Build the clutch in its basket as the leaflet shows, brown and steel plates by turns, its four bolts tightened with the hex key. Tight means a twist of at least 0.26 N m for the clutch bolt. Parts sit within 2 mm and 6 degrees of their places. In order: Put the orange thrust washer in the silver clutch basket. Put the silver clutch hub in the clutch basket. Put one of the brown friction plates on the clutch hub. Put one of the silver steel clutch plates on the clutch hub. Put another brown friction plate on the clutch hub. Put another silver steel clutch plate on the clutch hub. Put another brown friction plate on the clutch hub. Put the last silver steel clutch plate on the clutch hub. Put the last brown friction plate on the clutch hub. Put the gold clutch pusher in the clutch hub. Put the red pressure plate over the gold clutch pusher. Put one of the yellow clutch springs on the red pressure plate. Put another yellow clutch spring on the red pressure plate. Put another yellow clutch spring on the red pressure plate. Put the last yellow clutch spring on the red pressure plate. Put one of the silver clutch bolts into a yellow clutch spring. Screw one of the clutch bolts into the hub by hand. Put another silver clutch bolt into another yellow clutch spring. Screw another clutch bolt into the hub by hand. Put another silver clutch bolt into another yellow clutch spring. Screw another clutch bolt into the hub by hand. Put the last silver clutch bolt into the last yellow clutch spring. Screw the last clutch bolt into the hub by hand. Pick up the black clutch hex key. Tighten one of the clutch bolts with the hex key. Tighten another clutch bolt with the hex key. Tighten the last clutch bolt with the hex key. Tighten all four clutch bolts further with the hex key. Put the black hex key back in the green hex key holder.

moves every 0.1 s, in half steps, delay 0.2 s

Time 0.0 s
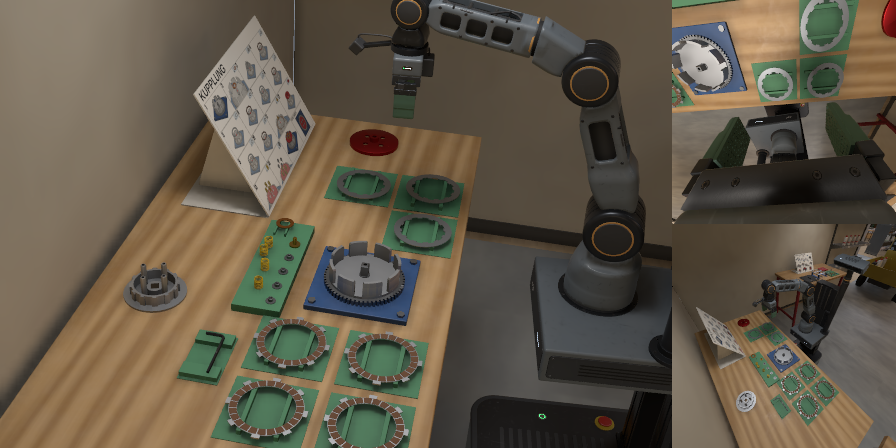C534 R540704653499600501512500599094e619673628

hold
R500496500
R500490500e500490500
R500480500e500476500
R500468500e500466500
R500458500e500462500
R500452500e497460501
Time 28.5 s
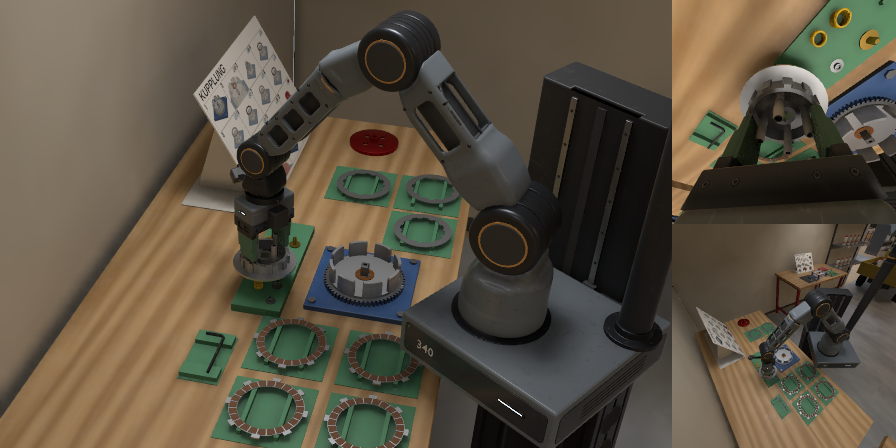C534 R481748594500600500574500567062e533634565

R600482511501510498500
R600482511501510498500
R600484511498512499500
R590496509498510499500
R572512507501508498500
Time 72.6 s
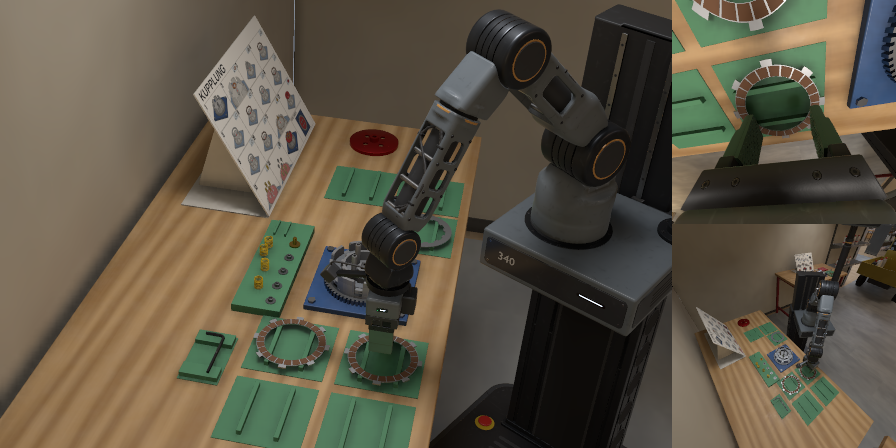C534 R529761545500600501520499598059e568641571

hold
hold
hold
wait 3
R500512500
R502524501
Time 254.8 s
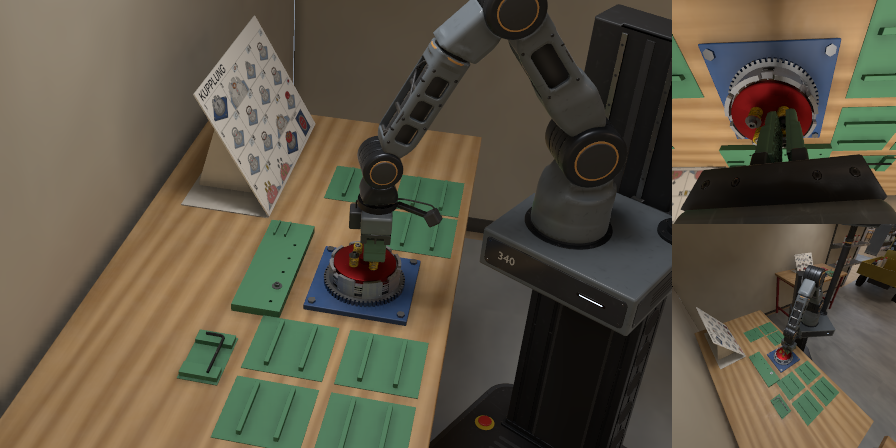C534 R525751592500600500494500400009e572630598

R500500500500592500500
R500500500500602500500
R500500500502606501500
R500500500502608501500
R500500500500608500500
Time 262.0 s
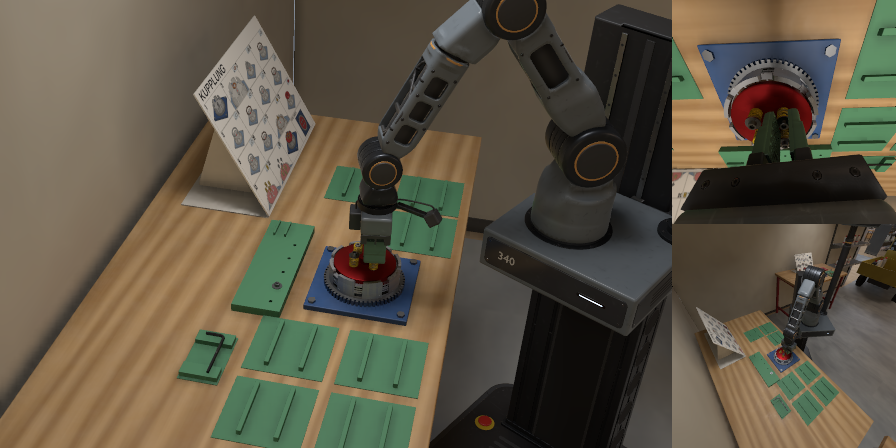C534 R526751592501600500494500400014e571630598

hold
hold
R500500500500500500497
hold
hold
R500500500502534501500
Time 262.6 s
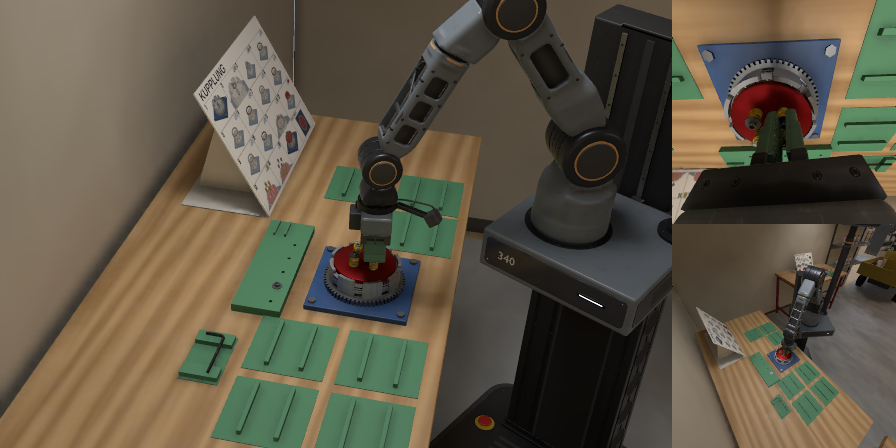C534 R526751592501600500494500400008e571630598

R500500500502570501500
R500500500500592500500
R500500500500602500500
R498500499502606501500
R498500499502608501500
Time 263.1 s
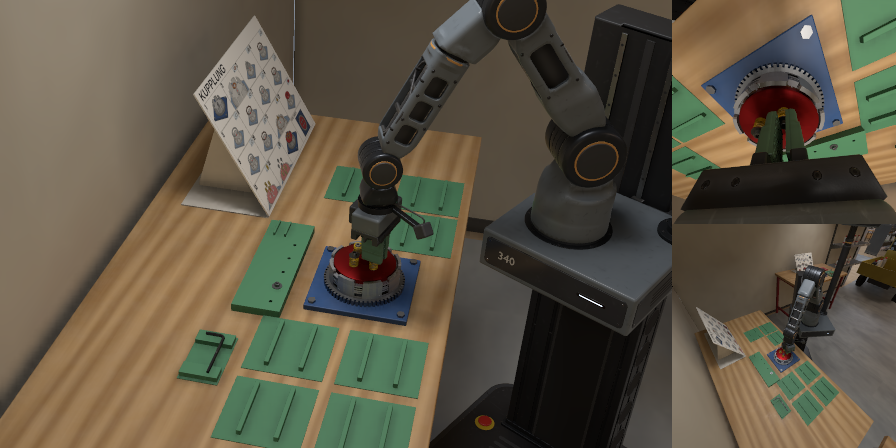C534 R526751592500600500435500424008e572630598

R500500500502608501500
R500500500502608501500
R500500500500608500500
R500500500500608500500
R500500500501606498500
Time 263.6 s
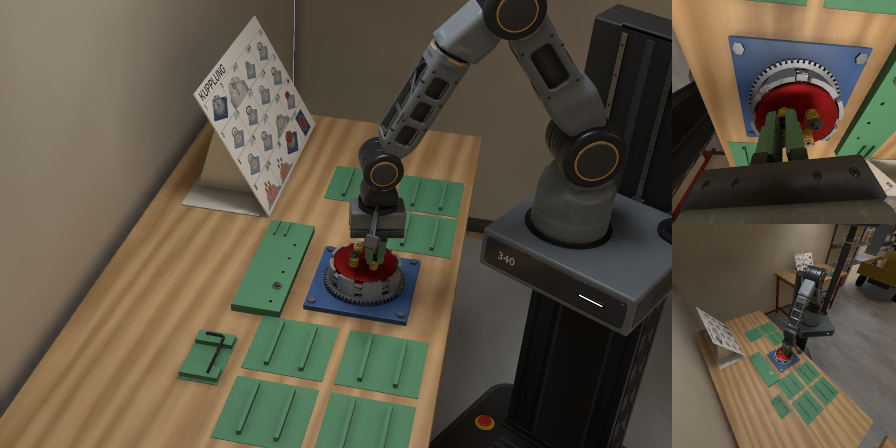C534 R525751592500600500401500515008e572630598

R500500500501606498500
R499500502502608501500
R499500502502608501500
R500500500500608500500
R500500500500608500500
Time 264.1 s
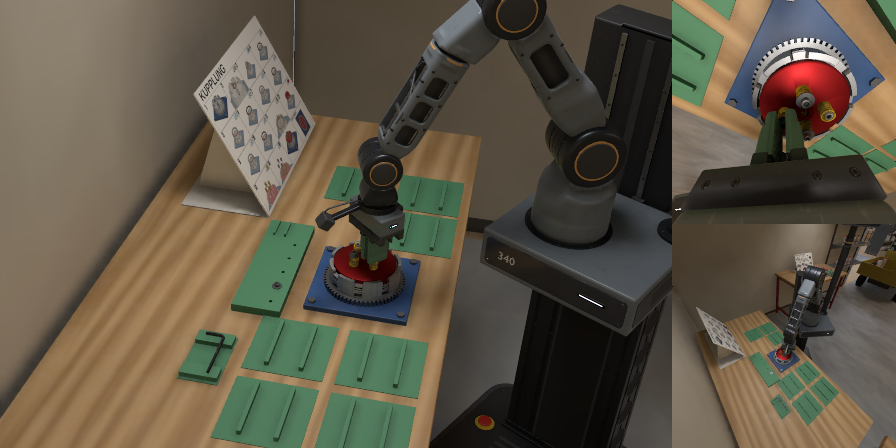C534 R525751592500600500461500592008e571630598

R500500500500608500500
R500500500500606500500
R500500500500606500500
R500500500502608501500
R500500500503608499500
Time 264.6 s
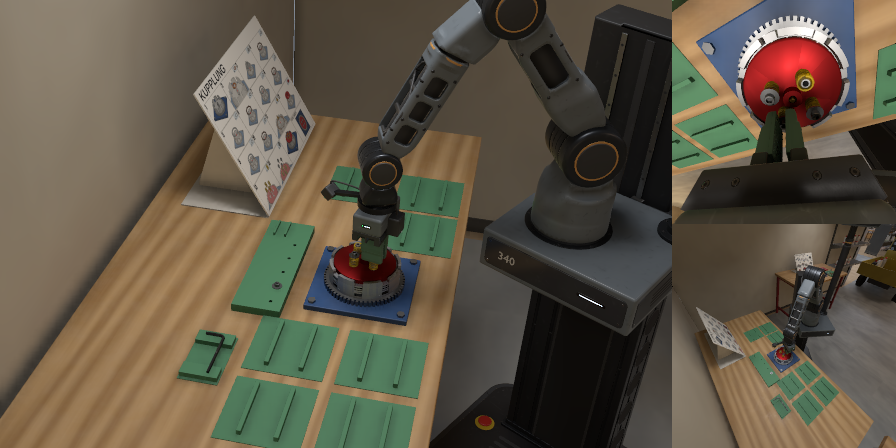C534 R525751592500600500558500582008e571630598

R500500500500608500500
R500500500500608500500
R500500500500608500500
R500500500502608501500
R500500500502608501505
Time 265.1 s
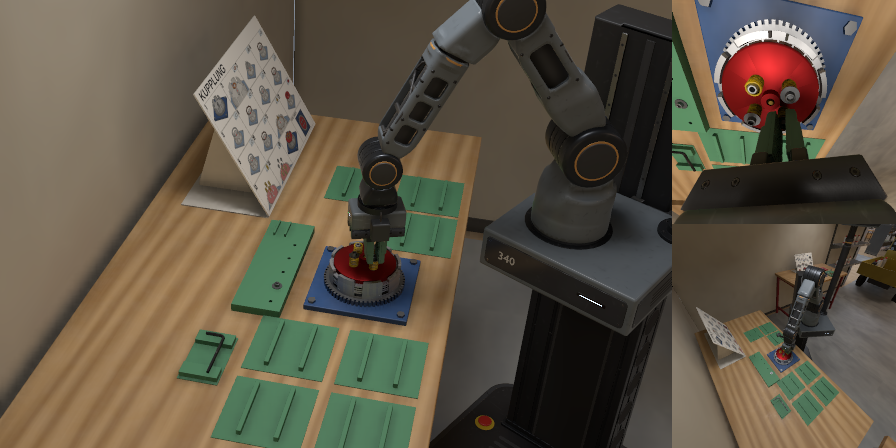C534 R525751592500600500600500493009e571630598

R500500500500608500500
R500500500500606500500
R500500500502596501500
R500500500502580501500
R500500500500548500500
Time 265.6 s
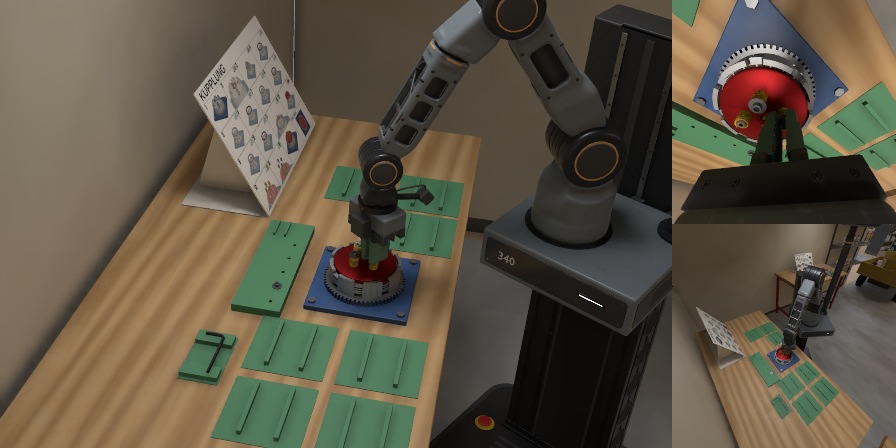C534 R526751592500600500550500413009e571630598

hold
hold
R500500500500500500513
hold
hold
hold
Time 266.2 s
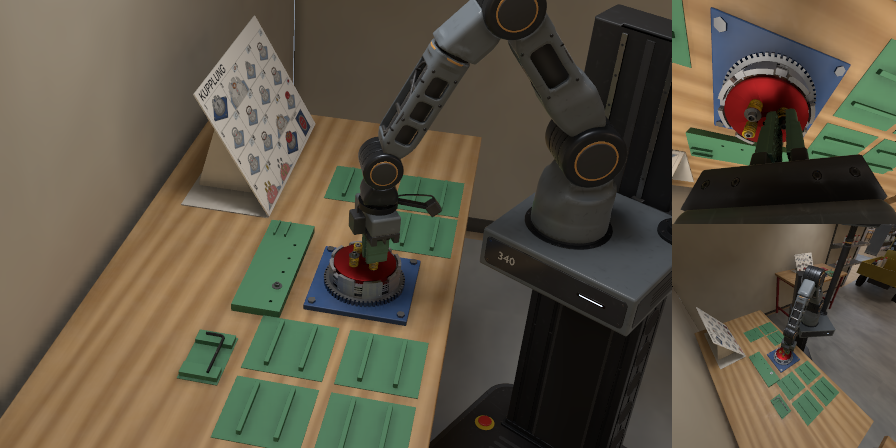C534 R526751592500600500530500405009e572630598

hold
hold
R500498500
R500480500
R498462499500496500500
R485454499500476500500
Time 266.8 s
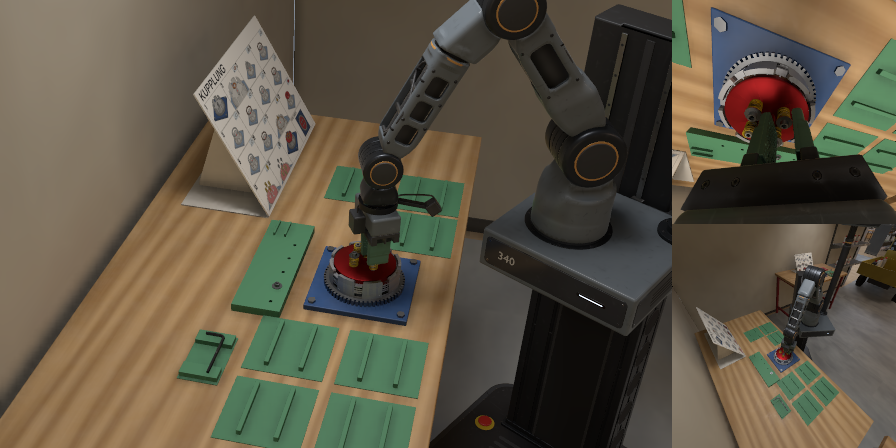C534 R526750592500600500530500405022e572630598

R470460500500450500500
R458482499500422500500
R449504499500402500500
R445516499498394499500
R443518498498392499500
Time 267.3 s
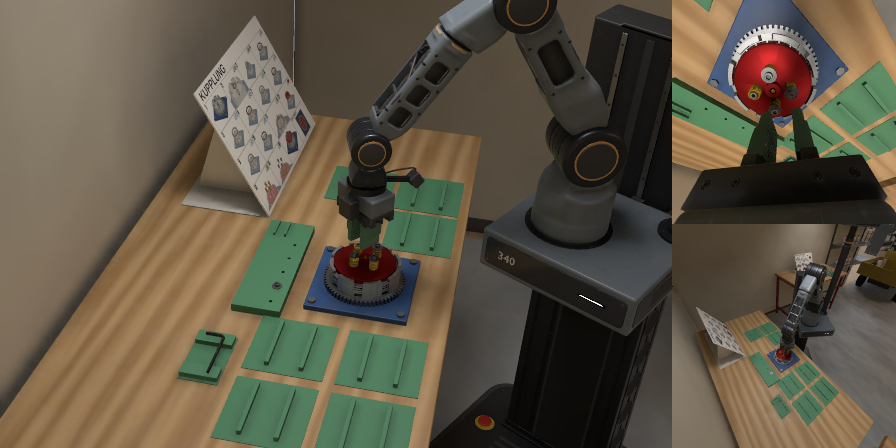C534 R519742592500600500569500428022e575628598

R443518498500392500500
R443518498500392500500
R445518499497392501500
R444518501497390501500
R444518501499390502500
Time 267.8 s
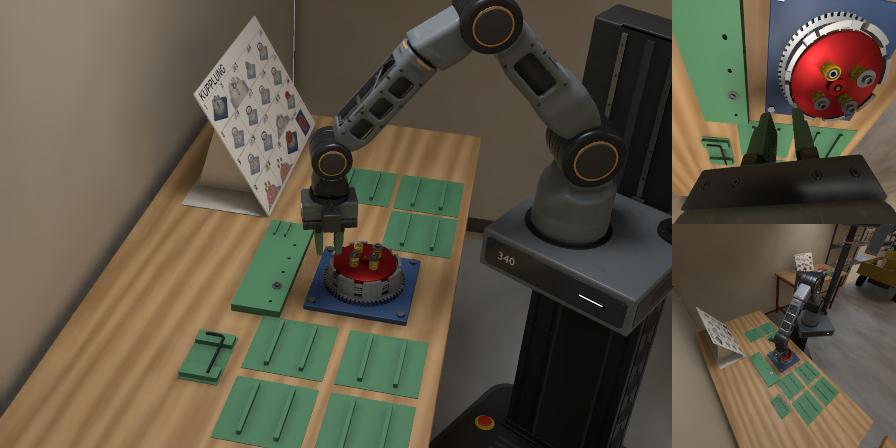C534 R501747591500600500595500532022e561638598

R443518498500392500500
R443518498500392500500
R447520500497394501500
R456530499497412501500
R468538499500436500500
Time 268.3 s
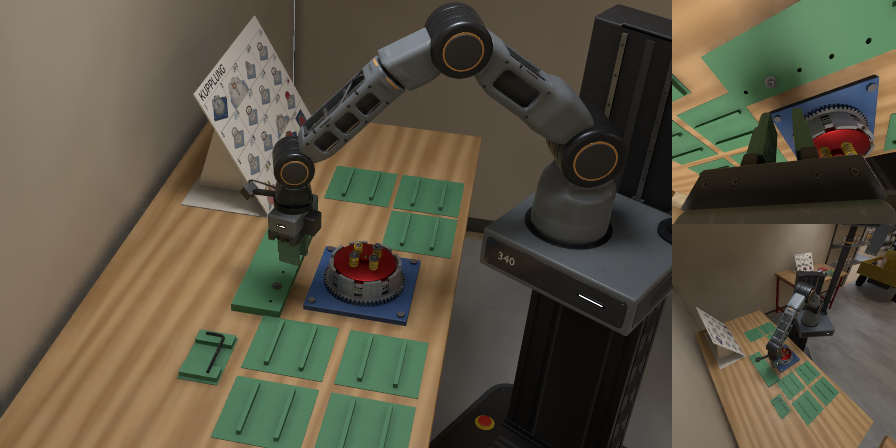C534 R487752591500600500531500595022e553647597

R484542498500466500500
R494538500499488502500
R500522500
R500506500
hold
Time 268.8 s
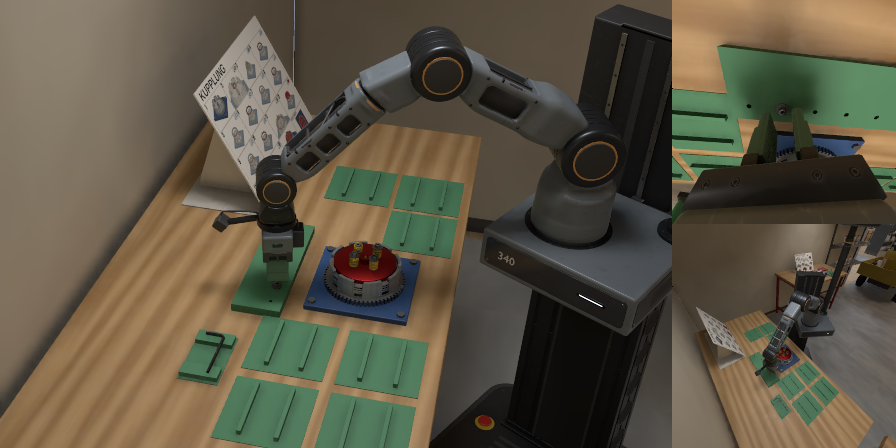C534 R482762591500600500491500600022e546658597

hold
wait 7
R501510498
R501522498
R501524498
R500520500
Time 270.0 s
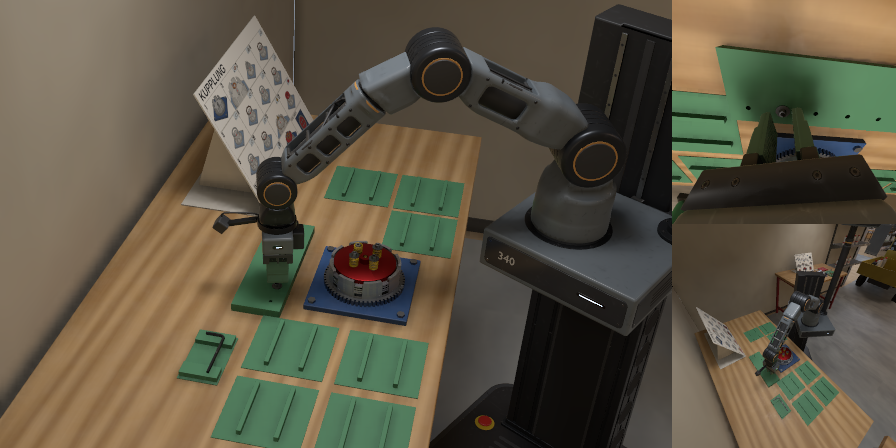C534 R482763591500600500492500600022e546659597

R500512500
hold
hold
R502500501500500500486
hold
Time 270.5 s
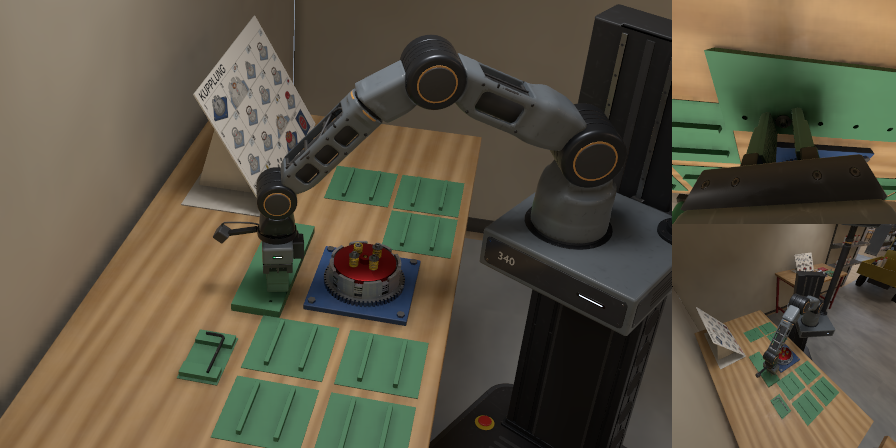C534 R482767591500600500491500600022e545661597

hold
hold
hold
hold
hold
hold
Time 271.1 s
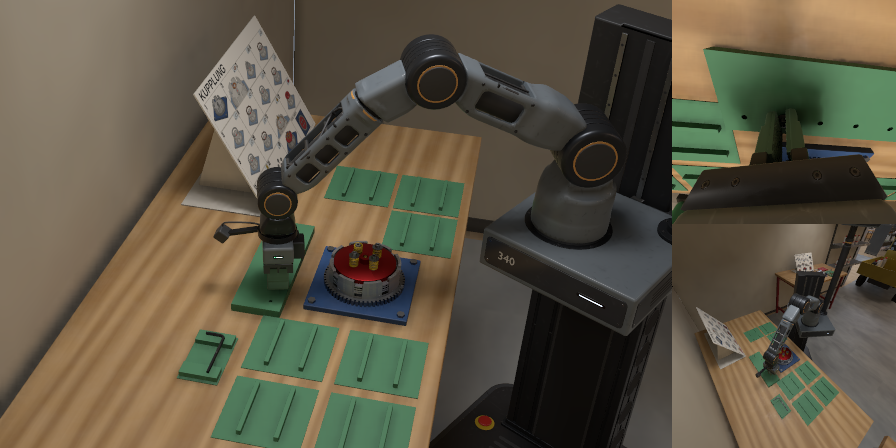C534 R482767591500600500492500600009e545661597

R500500500500500500497
hold
hold
R500480500
R502458501500496500500
R513446505500474500500
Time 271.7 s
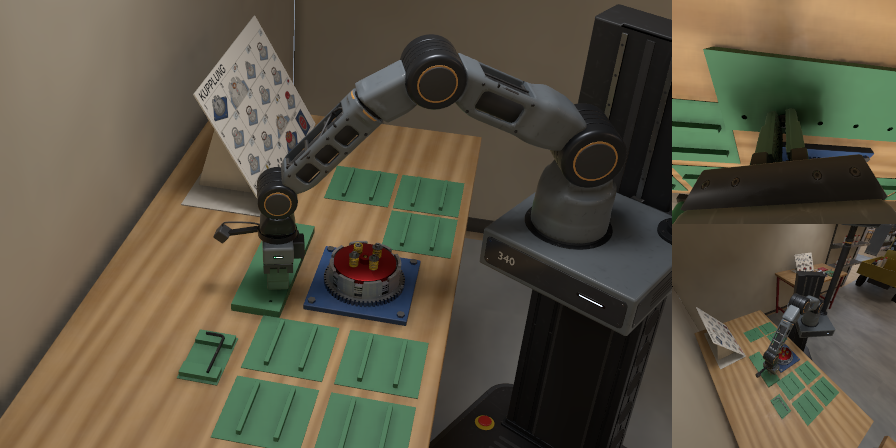C534 R482766591500600500492500600009e545660597

R524446509500448500500
R535454510500422500500
R542464513500404500500
R546470515500396500500
R548470515499394497500
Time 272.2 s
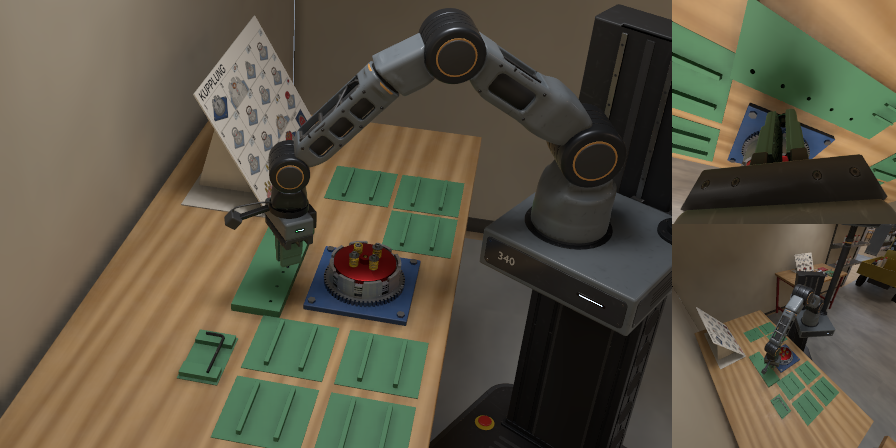C534 R489753593499600500440500580009e553647598

R548470515499392497500
R548472515500392500500
R548472515500394500500
R548470515500394500500
R548470515498394499500
